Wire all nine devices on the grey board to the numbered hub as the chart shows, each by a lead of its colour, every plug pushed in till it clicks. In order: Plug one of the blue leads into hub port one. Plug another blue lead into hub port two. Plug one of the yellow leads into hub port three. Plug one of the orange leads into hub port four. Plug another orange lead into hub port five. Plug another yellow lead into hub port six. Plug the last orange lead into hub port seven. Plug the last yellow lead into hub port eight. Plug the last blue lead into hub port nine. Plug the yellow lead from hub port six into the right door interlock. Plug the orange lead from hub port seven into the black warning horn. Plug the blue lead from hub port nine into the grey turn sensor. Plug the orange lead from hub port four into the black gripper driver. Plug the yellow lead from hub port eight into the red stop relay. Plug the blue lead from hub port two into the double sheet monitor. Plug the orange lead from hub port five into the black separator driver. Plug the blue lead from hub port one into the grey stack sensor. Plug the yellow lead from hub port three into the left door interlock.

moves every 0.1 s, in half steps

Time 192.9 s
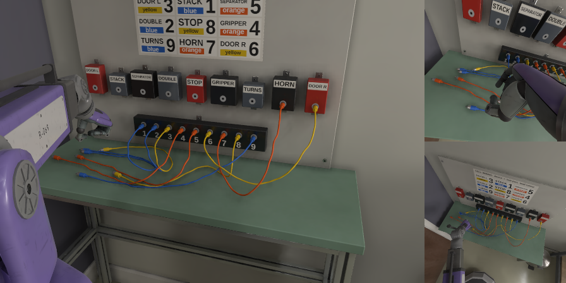C526 R406612487465593513550507587006t517530604i518566605m506536587r491531578l482532570e417562430

R464602500501472503500
R481592500501482503500
R492576499500490500500
R498556499500496500500
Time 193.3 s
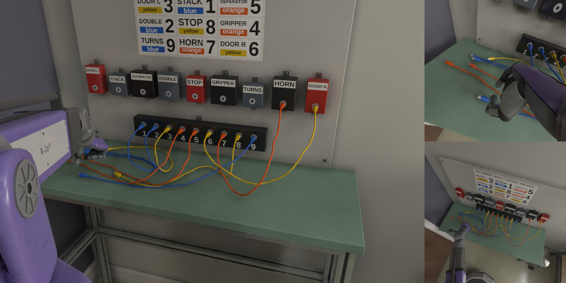C526 R400631487463593508536506593006t518530604i518566605m506536587r491531578l482532570e416578431

R501538498
R503518499
hold
hold
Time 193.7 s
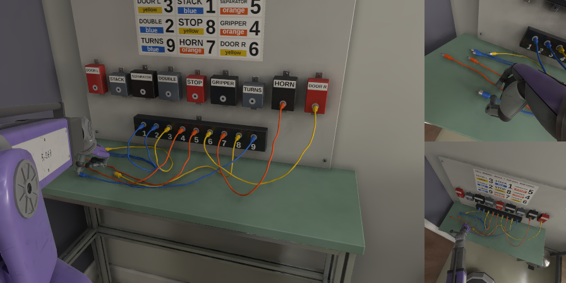C526 R400637487463593508536506593006t518530604i518566605m506536587r491531578l482532570e416582432

hold
hold
R491510501500498500500
R484522503
R484532503502498501500
